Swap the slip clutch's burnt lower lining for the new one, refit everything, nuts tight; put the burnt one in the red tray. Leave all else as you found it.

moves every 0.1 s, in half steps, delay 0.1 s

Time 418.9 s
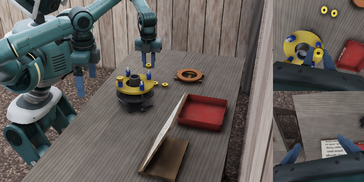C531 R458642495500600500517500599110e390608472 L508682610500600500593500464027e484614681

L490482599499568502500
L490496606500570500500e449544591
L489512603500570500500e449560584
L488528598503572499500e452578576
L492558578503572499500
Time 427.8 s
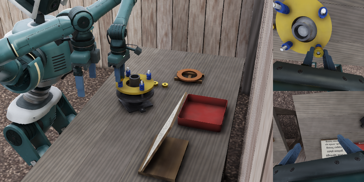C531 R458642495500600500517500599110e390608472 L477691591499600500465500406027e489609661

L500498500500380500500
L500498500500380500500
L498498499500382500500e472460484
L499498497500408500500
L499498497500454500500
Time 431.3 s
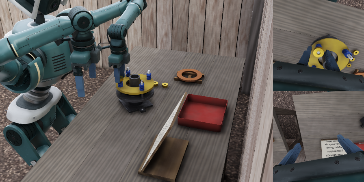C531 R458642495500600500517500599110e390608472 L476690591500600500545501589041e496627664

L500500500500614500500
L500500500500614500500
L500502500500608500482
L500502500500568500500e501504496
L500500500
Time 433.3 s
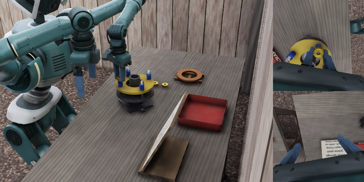C531 R458642495500600500517500599110e390608472 L476690591500600500427500568027e494621663

L500498500500384500500
L500498500500384500500e489476498
L500498500500386500500
L500498500500386500500
L500498500500386500500e488472497
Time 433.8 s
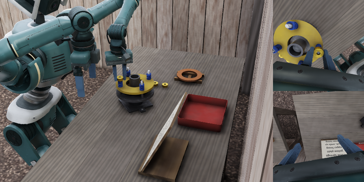C531 R458642495500600500517500599110e390609472 L476690591500600500405500469027e492615663

L500498500500386500500
L500498500500386500500
L500498500500386500500e481468492
L500498500500386500500
L500498500500384500500
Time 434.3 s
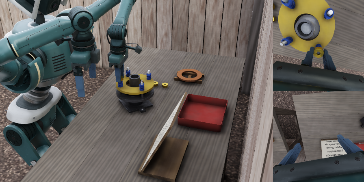C531 R458642495500600500517500599110e390608472 L476690591499600500491500400027e487606660

L500498500500386500500
L500498500500386500500e476464486
L500498500500394500500
L500498500500432500500
hold
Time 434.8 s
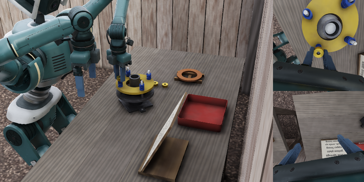C531 R458641495500600500517500599110e390608472 L476690592499600500572500430027e482599658

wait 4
L501496498
hold
hold
L501496498500500500514
hold
hold
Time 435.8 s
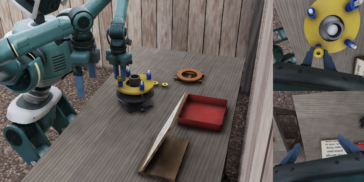C531 R458641495500600500517500599110e390608472 L477690591500600500575500433032e482598657

L499500502
L499500502500524500500
L499500502500570500500
L500502500500602500500
L502502501500612500500
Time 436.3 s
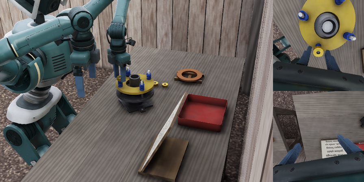C531 R458642495500600500517500599110e390608472 L477690591499600500548500413041e483600658

L500500500500614500500e519528510
L500500500500614500500
L500500500500616500500
L500500500500614500500
L500500500500614500500e512524508
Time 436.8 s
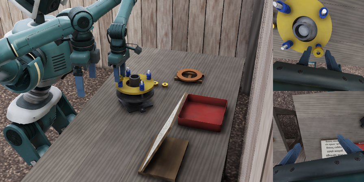C531 R458642495500600500517500599110e390608472 L477690591499600500448500415041e489609661

L500500500500614500500
L500500500500614500500
L500500500500614500500e511522505
L500502500500614500500
L500500500500614500500
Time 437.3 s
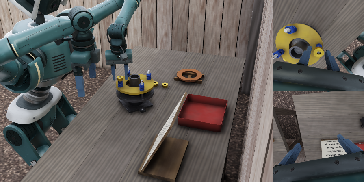C531 R458641495500600500517500599110e390608472 L477690591500600500400500503041e492616663

L499500502500614500500e508520503
L500500500500614500500
L500500500500616500500
L500500500500614500500e506520502
L500500500500614500500
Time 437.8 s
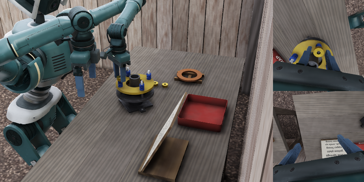C531 R458642495500600500517500599110e390608472 L477690591500600500454500589041e495622664

L500500500500614500500
L500500500500614500500e506518499
L500500500500614500500
L500500500500614500500e504514498
L500502500502614501500
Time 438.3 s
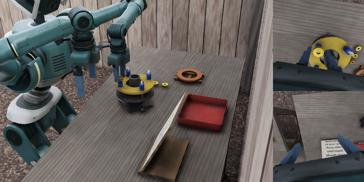C531 R458641495500600500517500599110e390608472 L477690591500600499555501584041e496627664

L500500500501614498500
L500500500500616500500e503512499
L500500500500590500481
L500500500500544500500
hold
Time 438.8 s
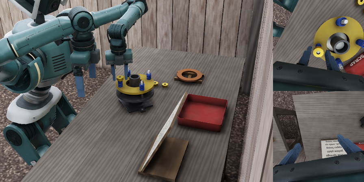C531 R458642495500600500517500599110e390608472 L477690591500600500600500507036e497631664

hold
hold
hold
L500500500500474500493
L500500500500430500504
L500500500500398500500
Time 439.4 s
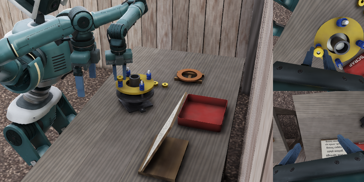C531 R458642495500600500517500599110e390608472 L477690591500600500598500520027e497631664

L500500500500388500500e494478498
L500500500500386500500
L500500500500386500500
L500500500500386500500
L500500500500386500500e494480498
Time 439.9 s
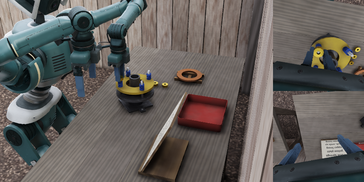C531 R458642495500600500517500599110e390608472 L477690591500600500533500594027e496627664

L500500500500384500500
L500500500500384500500e492476497
L500500500500386500500
L500500500500386500500
L500500500500386500500e491478496
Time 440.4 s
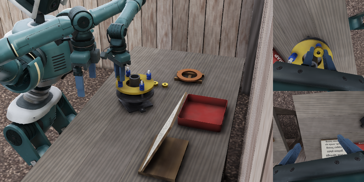C531 R458642495500600500517500599110e390608472 L477690591500600500434500575027e495622664

L500500500500386500500
L500500500500386500500
L500500500500386500500e488474497
L501500498500386500500
L501500498500384500500
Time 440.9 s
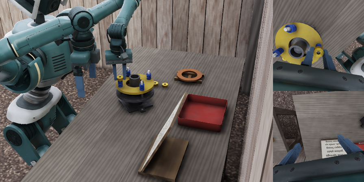C531 R458642495500600500517500599110e390608472 L476690592500600500402500480027e492616663

L501500498498384499500
L501500498500386500500e486470493
L501500498500386500500
L501500498498386499500
L501500498500386500500e481468492
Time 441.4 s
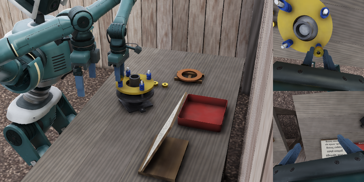C531 R458641495500600500517500599110e390608472 L476690591499600500470500405027e489609661

L501500498500384500500
L501500498500386500500
L503500499500386500500
L503500499500410500500
L503500499500456500500
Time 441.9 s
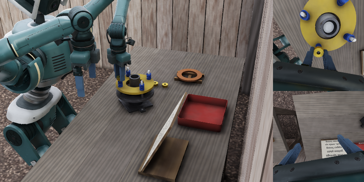C531 R458641495500600500517500599110e390608472 L476690591499600500567500426027e483601659

hold
hold
L500500500500500500500
hold
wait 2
L500500500500500500514
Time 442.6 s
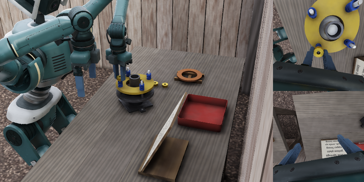C531 R458642495500600500517500599110e390608472 L476690591499600500575500434027e482599658

hold
hold
hold
L500500500500504500500
L500500500500540500500
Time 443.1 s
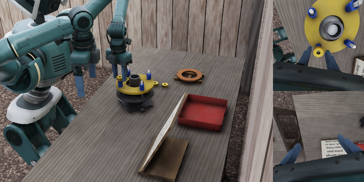C531 R458642495500600500517500599110e390608472 L476690591499600500575500434041e482599658

L500500500500584500500
L502500501500608500500
L502500501500612500500
L500500500500614500500e516526508
L500500500500614500500
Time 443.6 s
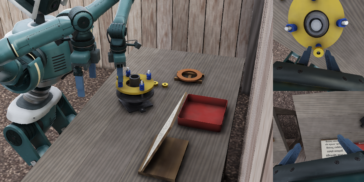C531 R458642495500600500517500599110e390608472 L477689592499600500502500400041e487606661

L500500500500614500500
L500500500500614500500
L500500500500614500500e513524506
L500500500498614499500
L500502500500614500500
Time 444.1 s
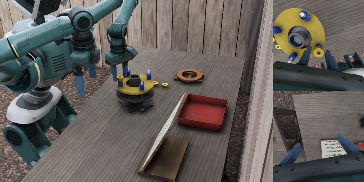C531 R458642495500600500517500599110e390608472 L477689592500600500414500449041e491613662

L500502500500614500500e511522502
L501500498500612500500
L500500500500614500500
L500500500500616500500e508522503
L500500500500614500500
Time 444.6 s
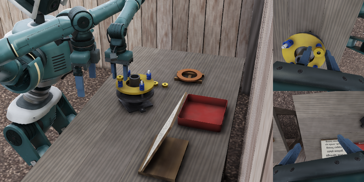C531 R458642495500600500517500599110e390608472 L477689591500600500413500550041e494620664

L498500499500614500500
L500500500500614500500e506518502
L500500500500614500500
L500500500500614500500
L500500500500614500500e504514501
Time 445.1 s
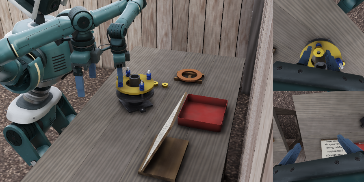C531 R458642495500600500517500599110e390609472 L477689591500600500501500600041e496625664

L500500500501614498500
L500500500501614498500
L500502500502614501500
L500500500502614501500e506518499
L500500500500612500481
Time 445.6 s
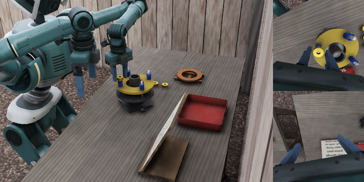C531 R458642495500600500517500599110e390608472 L477689591500600500587500549041e497630664

L500500500500576500500
L500500500500532500500
hold
L500500500500496500500
L500500500500460500493e497488501
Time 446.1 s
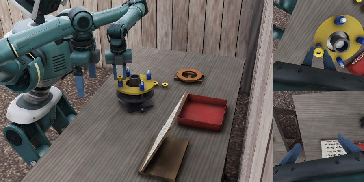C531 R458642495500600500517500599110e390608472 L477689591500600500600500506027e498633664

L500500500500418500504
L500500500500394500500
L500500500500386500500e494480501
L500500500500386500500
L500500500500384500500
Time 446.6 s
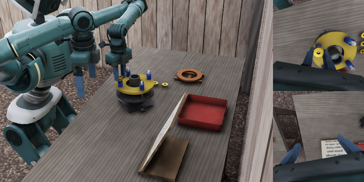C531 R458642495500600500517500599110e390608472 L477689591500600500564500577027e497629664

L500500500500386500500e494480501
L500500500500386500500
L500500500500386500500
L500500500500384500500e492478497
L500500500500386500500
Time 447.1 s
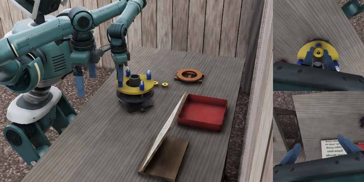C531 R458642495500600500517500599110e390608472 L477689591500600500465500593027e496625664

L500500500500386500500
L500500500500386500500e491476496
L500500500500386500500
L501500498500384500500
L501500498500384500500e489476495
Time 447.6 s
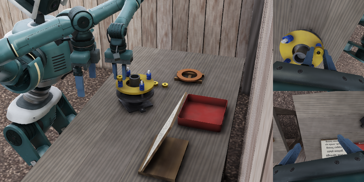C531 R458642495500600500517500599110e390608472 L476689592500600500401500515027e493619664

L501500498500386500500
L501500498500386500500
L501500498500386500500e487472494
L501500498500386500500
L501500498500384500500
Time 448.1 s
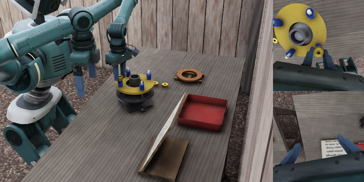C531 R458641495500600500517500599110e390609472 L476689592500600500438500422027e490612662

L501500498500384500500e482470491
L503500499500386500500
L503500499500386500500
L503500499500386500500
L503500499500388500500e476462486
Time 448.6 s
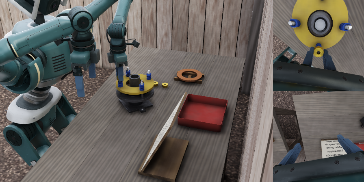C531 R458642495500600500517500599110e390609472 L476689591499600500538500408027e486604660

L503500499500422500500
hold
L502500501500494500500
hold
hold
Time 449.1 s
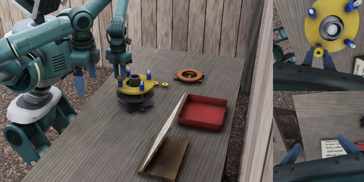C531 R458642495500600500517500599110e390608472 L476689591499600500575500434027e482599658

L502500501500502500514
hold
hold
hold
L498500499500504500500
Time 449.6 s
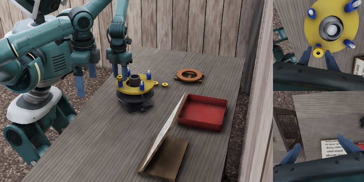C531 R458642495500600500517500599110e390608472 L477689592500600500575500433041e482599658

L500500500500538500500
L500500500500584500500
L500500500500612500500
L500500500500618500500
L500500500501618498500e518528509
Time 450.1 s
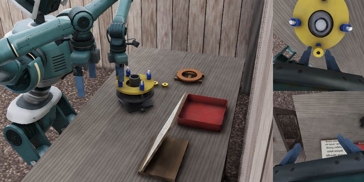C531 R458642495500600500517500599110e390608472 L477689591499600500521500402041e486604660

L500500500501618498500
L500500500500618500500
L500500500499618502500e514528507
L500502500500618500500
L500500500500618500500
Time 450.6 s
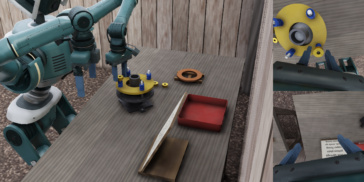C531 R458641495500600500517500599110e390608472 L477689591500600500423500436041e490612662

L500500500500618500500e511526505
L502500501500618500500
L500502500500618500500
L500500500500618500500e509522501
L500500500500618500500
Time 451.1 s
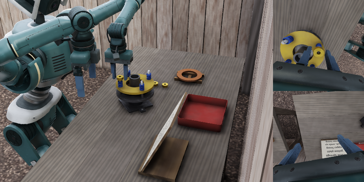C531 R458642495500600500517500599110e390609472 L477689591500600500408500538041e494620664

L498500499500618500500
L500500500500616500500e506518499
L500500500500614500460
L500500500500578500500
L500500500500534500500
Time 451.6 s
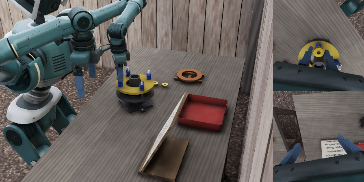C531 R458642495500600500517500599110e390609472 L477689591500600500488500599031e496625664

hold
L500500500500496500500
L500500500500460500500
L500500500500414500500e494480498
L500500500500388500500
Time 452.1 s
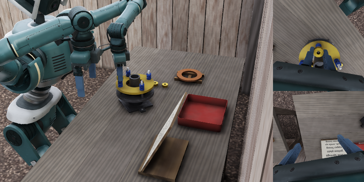C531 R458642495500600500517500599110e390608472 L476689591500600500475500597027e496626664

L500500500500384500500
L500500500500382500500e491476496
L500500500500382500500
L500500500500382500500
L500500500500380500500e488474497
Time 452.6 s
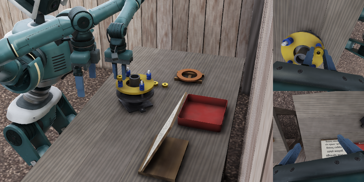C531 R458642495500600500517500599110e390608472 L476689591500600500403500523027e494619664

L500500500500382500500
L500500500500382500500
L500500500500382500500e487472494
L500500500500382500500
L500500500500382500500
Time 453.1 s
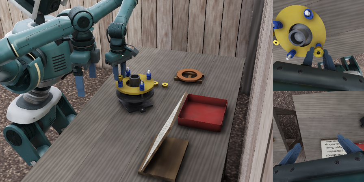C531 R458641495500600500517500599110e390609472 L476689591500600500435500424027e490613662

L500500500500382500500e483468493
L500500500500382500500
L500500500500382500500
L500498500498382499500
L500494500500384500500e472462489
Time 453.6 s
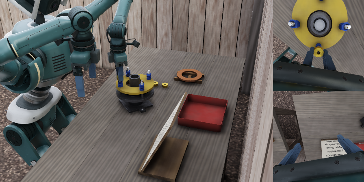C531 R458642495500600500517500599110e390608472 L477689592500600500537500407027e486605660

L501494498500420500500
L501496498500468500500
L500500500500494500500
hold
hold
hold
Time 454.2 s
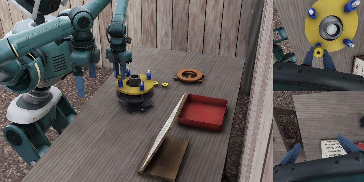C531 R458642495500600500517500599110e390609472 L477688591500600500575500434027e482599659

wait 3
L502502501
hold
L500500500
hold
L500492500500502500500
L500472500500506500500
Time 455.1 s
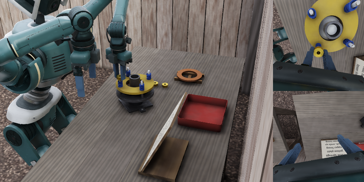C531 R458642495500600500517500599110e390609472 L477688591500600500575500433027e482599659

L505458515500512500500
L513460549500524500500
L522472579500532500500
L527486597500536500500
L528496600500538500500
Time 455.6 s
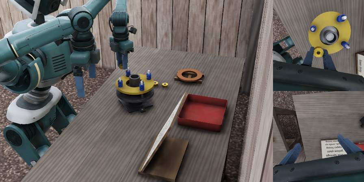C531 R458642495500600500517500599110e390609472 L480680603500600499560500420027e479602673

L527500601503538499500e474574608
L528500602503538499500e469584602
L530500604503538499500e457584594
L531506602501538498500e451588582
L529518598501538498500e449594570
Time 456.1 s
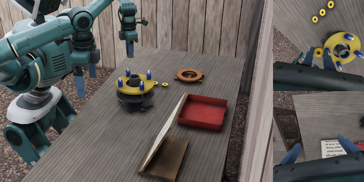C531 R458642495500600500517500599110e390609472 L489680633500600499525499403027e468627706

L525538589503538499500
L519566565502538501500
L512588539502538501500
L505602518501538498500
L501604506501538498500
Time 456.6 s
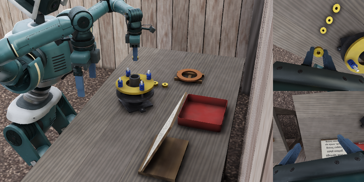C531 R458642495500600500517500599110e390609472 L493695648499600500494500400027e459643715

Re498500499 L500604500501538498500e506522499
L500594500500532500500
L500582500500522500500
L500554500498510499500
L500524500
